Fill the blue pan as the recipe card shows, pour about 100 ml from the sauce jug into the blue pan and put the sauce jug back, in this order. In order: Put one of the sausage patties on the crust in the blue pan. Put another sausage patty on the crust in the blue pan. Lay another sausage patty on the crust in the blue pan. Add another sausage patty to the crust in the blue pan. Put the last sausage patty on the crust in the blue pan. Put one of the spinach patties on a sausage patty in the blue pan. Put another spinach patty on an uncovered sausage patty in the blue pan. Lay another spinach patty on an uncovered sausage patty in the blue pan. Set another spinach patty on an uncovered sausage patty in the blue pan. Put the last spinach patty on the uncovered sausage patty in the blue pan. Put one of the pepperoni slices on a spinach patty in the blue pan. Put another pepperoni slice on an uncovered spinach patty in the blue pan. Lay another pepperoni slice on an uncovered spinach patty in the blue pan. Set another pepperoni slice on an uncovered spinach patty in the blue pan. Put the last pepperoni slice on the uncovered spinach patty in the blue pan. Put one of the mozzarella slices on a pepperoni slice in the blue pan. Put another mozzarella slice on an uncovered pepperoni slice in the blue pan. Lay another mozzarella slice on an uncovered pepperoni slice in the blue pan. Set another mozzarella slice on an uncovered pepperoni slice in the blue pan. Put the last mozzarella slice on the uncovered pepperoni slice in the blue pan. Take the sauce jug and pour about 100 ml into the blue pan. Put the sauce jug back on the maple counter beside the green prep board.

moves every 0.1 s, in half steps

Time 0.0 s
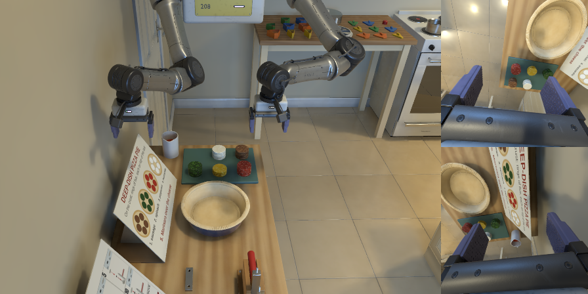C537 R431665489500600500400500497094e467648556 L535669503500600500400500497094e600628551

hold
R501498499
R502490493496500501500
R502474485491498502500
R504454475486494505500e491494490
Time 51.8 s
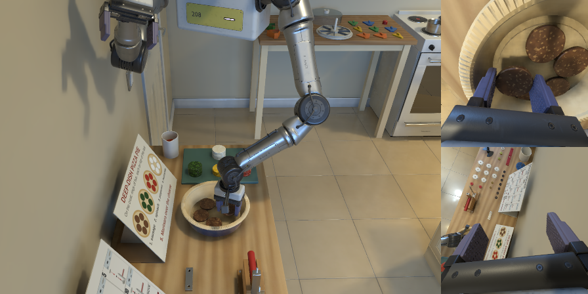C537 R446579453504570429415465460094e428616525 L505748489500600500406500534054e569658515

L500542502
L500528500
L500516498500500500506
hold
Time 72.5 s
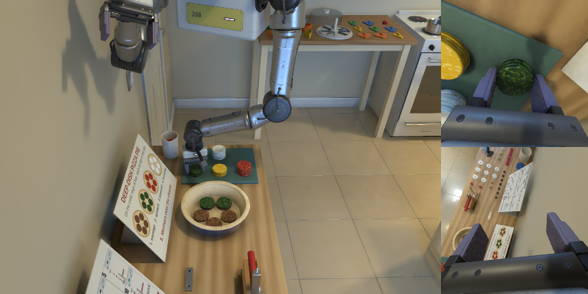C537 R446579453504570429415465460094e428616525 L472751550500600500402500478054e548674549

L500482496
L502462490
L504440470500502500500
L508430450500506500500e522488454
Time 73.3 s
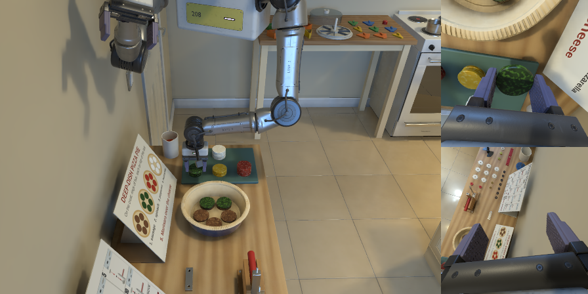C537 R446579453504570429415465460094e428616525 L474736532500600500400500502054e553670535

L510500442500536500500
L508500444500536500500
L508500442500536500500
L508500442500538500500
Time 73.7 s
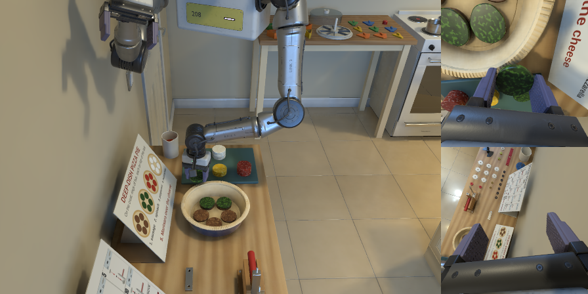C537 R446579453504570429415465460094e428616525 L476736520500600500404500529054e554666525

L508500442500538500500
L510500442500536500500e500474454
L510500442500536500500
L508500442500538500500
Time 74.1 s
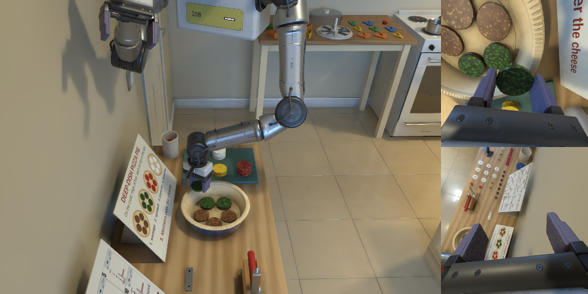C537 R446579453504570429415465460094e428616525 L478736507500600500416500554054e554661516

L508500444500538500500
L508500442500536500500
L508500444500532500500
L506502448500530500500
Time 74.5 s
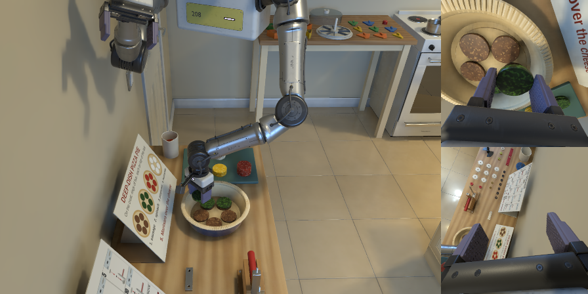C537 R446579453504570429415465460094e428616525 L479737495500600500432500574054e552657509

L506508460500522500500
L504512470500514500500
L502508486
hold
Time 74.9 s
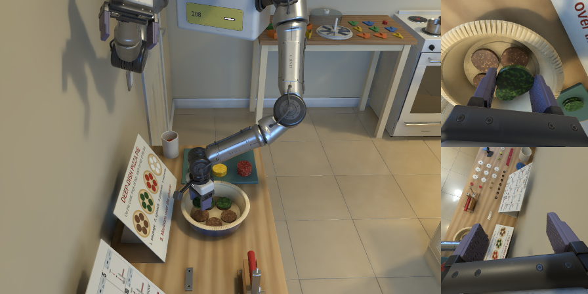C537 R446579453504570429415465460094e428616525 L480738490500600500439500580054e551655507

hold
hold
L500516500
L502532500
L500546502
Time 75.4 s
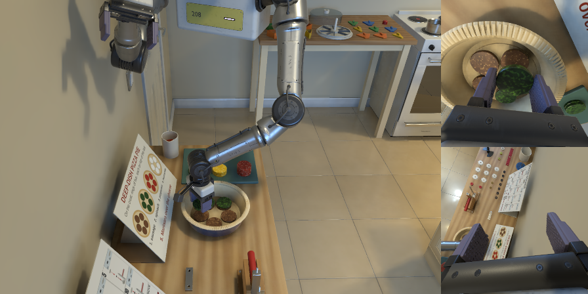C537 R446579453504570429415465460094e428616525 L480742490500600500439500579054e549656508

L502550502
L500546502
L500536502
L500522500
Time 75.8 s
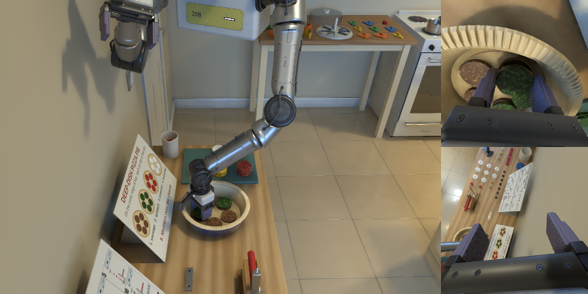C537 R446579454504570429415465460094e428616525 L481751490500600500439500579054e544658512

L500514500500500500507
hold
L500502500
hold
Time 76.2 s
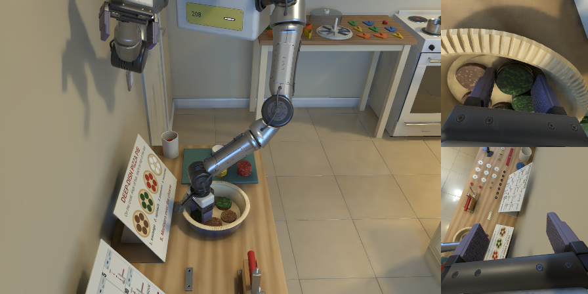C537 R446579453504570429415465460094e428616525 L480753490500600500439500579061e542659513

hold
hold
L502484500
L504464500e530488480
L510436504e552480470
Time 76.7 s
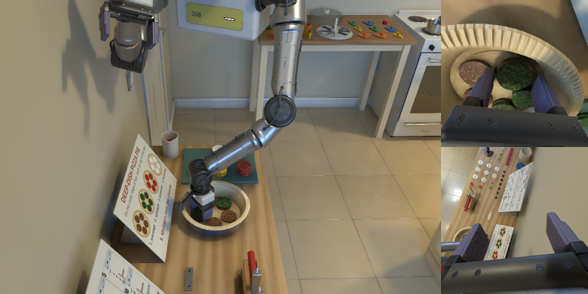C537 R446579454504570429415465460094e428616525 L481749490500600500439500579061e545658511

L514422512500496500508
L510438532500484500500
L500466550500470500500
L490488560500464500500
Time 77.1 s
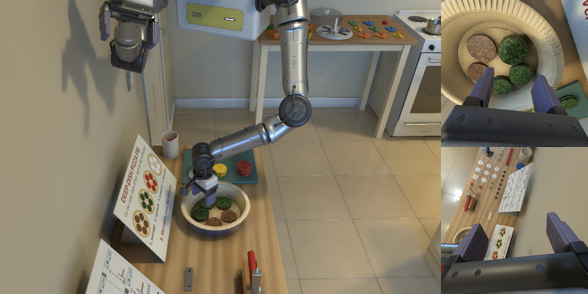C537 R446579453504570429415465460094e428616525 L483737496500600500431500572064e556656509

L488496558500464500500
L488500556500464500500
L488500556500464500500
L488500554500464500500
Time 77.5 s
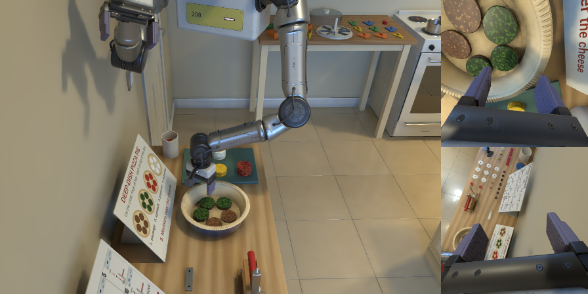C537 R446579453504570429415465460094e428616525 L480736508501600500414501551069e556661516

L488500554500464502500
L490500554500466500500
L490500556500466500500e496518534
L488500554500464500500
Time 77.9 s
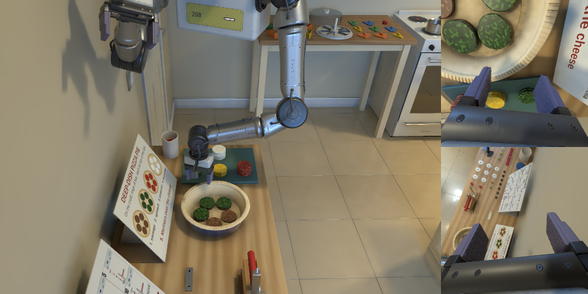C537 R446579454504570429415465460094e428616525 L478736520500600500404500527069e556666524

L488502556500464500500
L488502556500464500500
L488500556500464500500
L488502558500466500500
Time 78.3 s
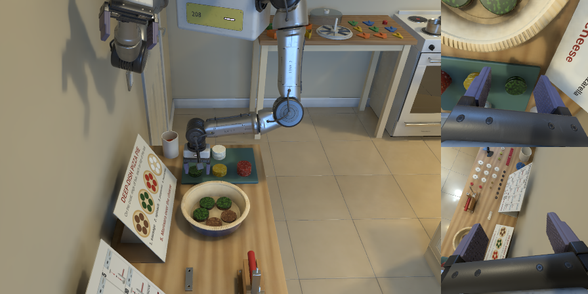C537 R446579453504570429415465460094e428616525 L475736532500600500400500500069e555670534

L488506562500468500500
L486518566500474500500e488514548
L486528566500480500500e484512544
L490528550500488500500
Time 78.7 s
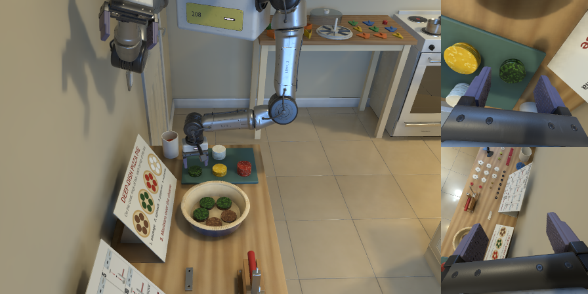C537 R446579453504570429415465460094e428616525 L473740545500600500402500480069e552673544

L494520534
L498510514
hold
hold
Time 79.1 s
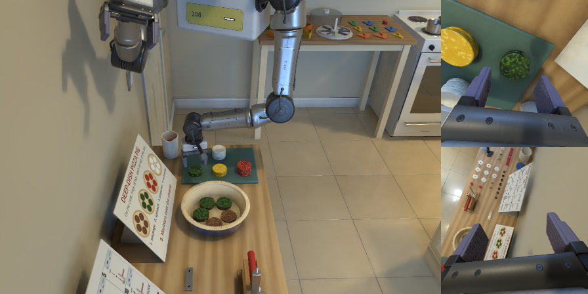C537 R446579453504570429415465460094e428616525 L472743550500600500402500478069e550674547

hold
L500516500500500500497
L500532500500500500496
L500540500
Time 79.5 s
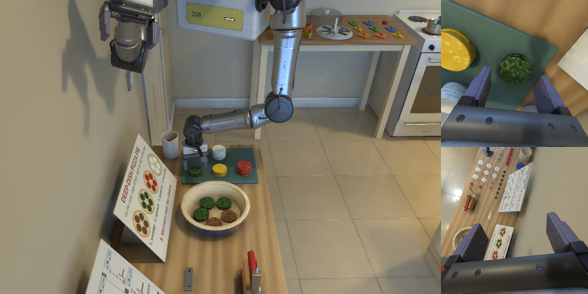C537 R446579454504570429415465460094e428616525 L472747550500600500402500478066e549674548

L500540500
L500532500500500502497
L500520500
L500508500500500500497
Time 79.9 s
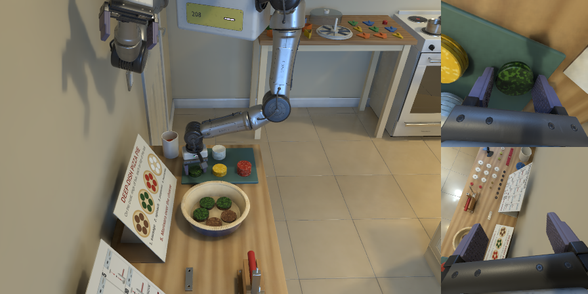C537 R446579453504570429415465460094e428616525 L472753550500600500402500478059e547674549

L500502500
L500500500500500500497
hold
L500500500500500500497
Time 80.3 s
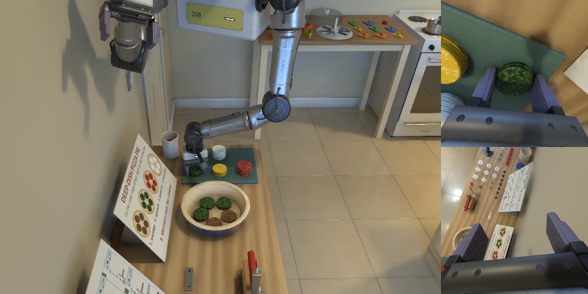C537 R446579453504570429415465460094e428616525 L472753550500600500402500478056e547674549

hold
hold
hold
hold
L500484498
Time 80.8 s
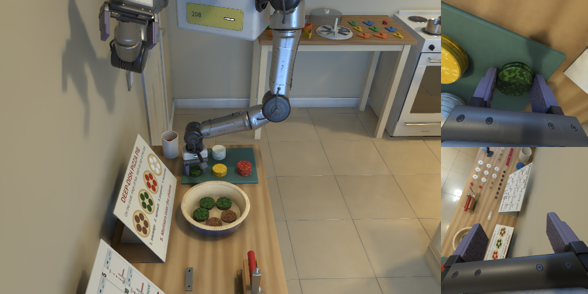C537 R446579454504570429415465460094e428616525 L472753550500600500402500478054e547674549

L500464496
L506442480e524494476
L512430462e532492464
L520438432500498500500e534488454
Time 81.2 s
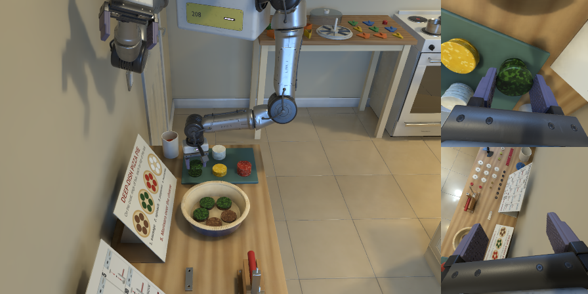C537 R446579453504570429415465460094e428616525 L474740544500600500402500478054e552673545

L526458416
L530480400500496500500
L530494398500496500500
L530500398500496500500
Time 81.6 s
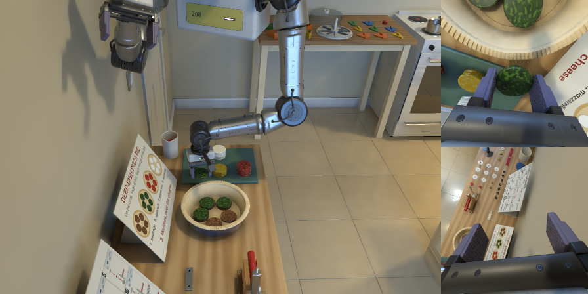C537 R446579454504570429415465460094e428616525 L480736524500600500403500475054e558670535

L528500396500496500500
L530502396500496498500e510478450
L530500398500496500500e508476450
L530500398500496500500
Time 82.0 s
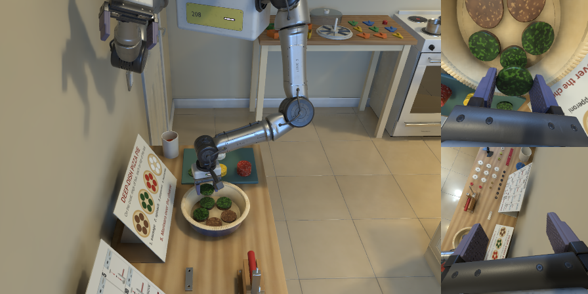C537 R446579453504570429415465460094e428616525 L486736501500600500404500472054e560666525

L530500400500496500500
L526502410
L524504422498498500500
L516508444498498500500
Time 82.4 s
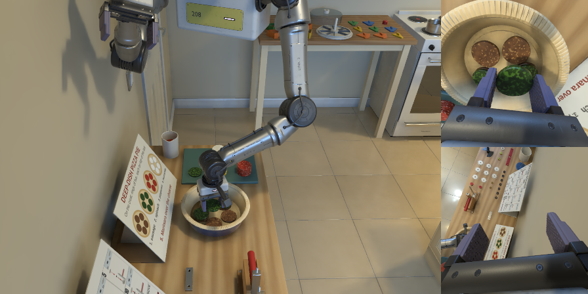C537 R446579453504570429415465460094e428616525 L491737483500600500404500471054e560662518

L510510466500498500500
L504508486
hold
L500500500
hold
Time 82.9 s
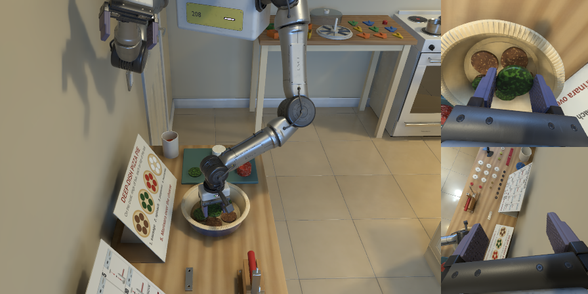C537 R446579454504570429415465460094e428616525 L492738480500600500405500470054e558661516

L500502500
L500516502
L500530502
L498544502
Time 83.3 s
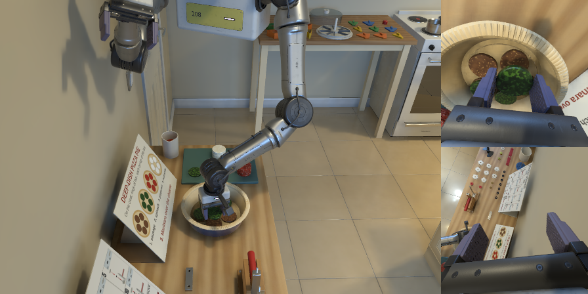C537 R446579454504570429415465460094e428616525 L492743480500600500405500470054e557662517

L498550502
L500546502
L500534500
L500524498
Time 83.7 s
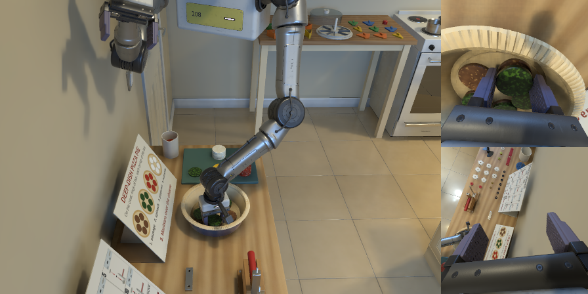C537 R446579453504570429415465460094e428616525 L492752480500600500405500470054e551663519

L500514500500500500507
L502506500
hold
hold
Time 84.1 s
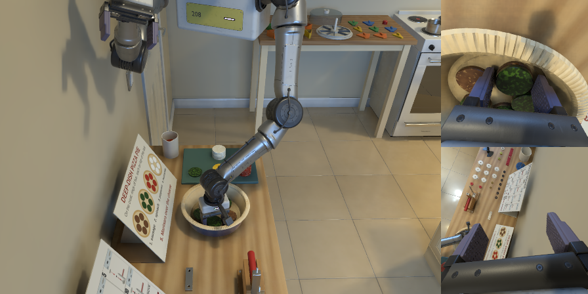C537 R446579453504570429415465460094e428616525 L492753480500600500405500470061e549663519

hold
L500500500
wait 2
L500484502
L500462504e532494492
L500436514e552492490
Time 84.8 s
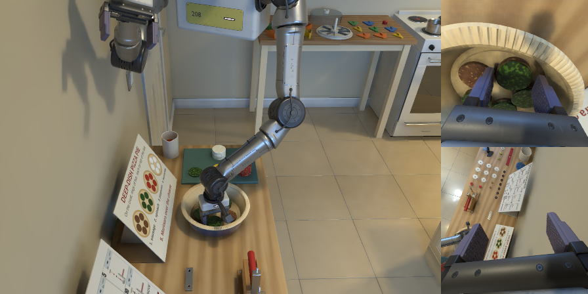C537 R446579454504570429415465460094e428616525 L492749481500600500405500470061e552663518

L496422532500500500508
L486440564500502500500
L476466588500504500500
L468488604500504500500
